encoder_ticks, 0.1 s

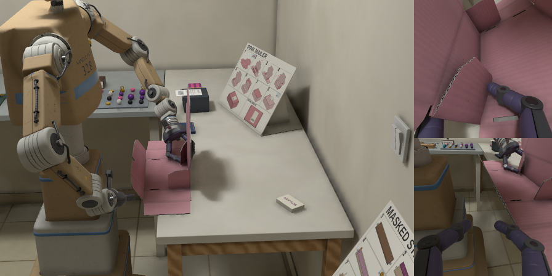R joints 10 65 -73 98 -12 31 106, 186 -203 36, 13 90 -43, 99 -14 0, 34, tips 0 -25 146, 0 25 147. L joints 47 38 -103 79 3 14 107, 386 90 20, 28 -82 -50, -89 -3 -45, 23, tips 0 14 143, 0 -25 147. Torso joints 586. Base. Camera 413 -1844 960, 3 91 -41, 100 -4 -1
2157,2788,1219,3167,1915,2397,3260,34,0,-25,146,0,25,147,2586,2475,876,2951,2083,2210,3269,23,0,14,143,0,-25,147,586,0,0,2048

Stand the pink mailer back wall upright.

2158,2787,1219,3162,1914,2400,3259,34,0,-26,146,0,25,147,2581,2472,875,2945,2083,2208,3268,31,0,24,146,0,-24,147,586,0,0,2048
